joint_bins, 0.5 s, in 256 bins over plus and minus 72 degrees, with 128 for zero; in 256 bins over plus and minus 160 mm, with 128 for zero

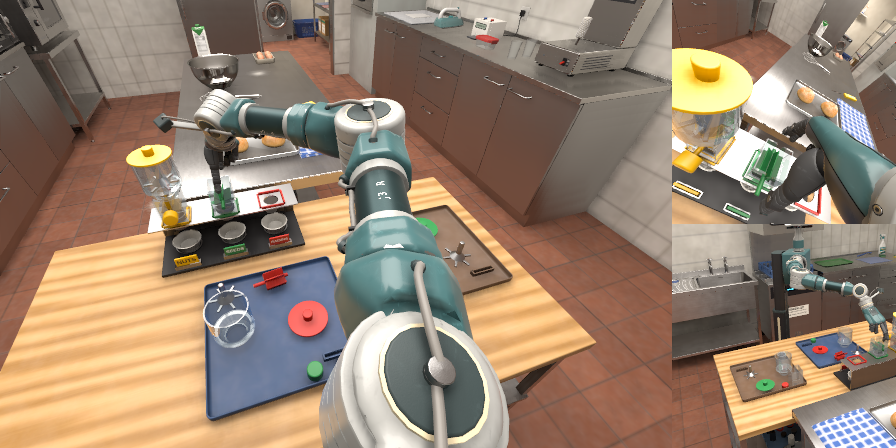R joints 101 75 -109 67 -108 53 -123, 577 -619 232, 13 11 -99, 59 -81 -1, 96, tips 15 -13 123, 23 102 126, 4 98 126, -10 40 66, -22 39 59. Torso joints 764. Base. Head -71 42. Camera 80 -86 672, 24 -70 -67, -95 -32 0

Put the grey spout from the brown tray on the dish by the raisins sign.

130 133 128 136 121 131 136 233 128 138 130 128 121 130 127 123 128 128 128 128 128 128 128 128 128 128 128 128 128
